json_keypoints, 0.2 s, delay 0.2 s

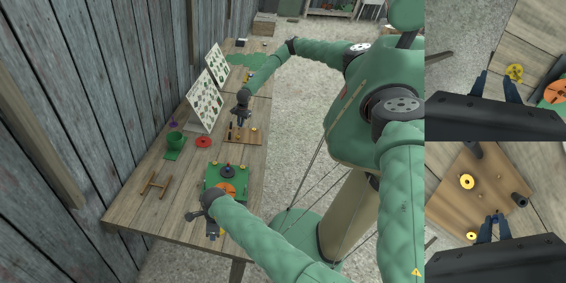R 582 -321 54, 0 0 -100, 91 -41 0, 15. L 571 478 122, 0 -1 -100, 19 -98 1, 36. Base. Camera 484 890 944, 17 -73 -66, -97 -24 2
{"right": {"points": [581.6, -320.9, 173.6, 565.8, -313.3, 53.6, 597.5, -327.8, 53.5]}, "left": {"points": [570.6, 479.2, 241.7, 576.1, 450.8, 121.9, 565.6, 505.9, 121.5]}, "base": [0.0, 0.0, 0.000]}

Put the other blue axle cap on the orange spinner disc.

{"right": {"points": [581.0, -227.6, 202.6, 571.8, -223.2, 82.6, 590.0, -231.5, 82.5]}, "left": {"points": [571.4, 480.1, 240.8, 576.8, 451.5, 121.1, 566.3, 506.7, 120.6]}}
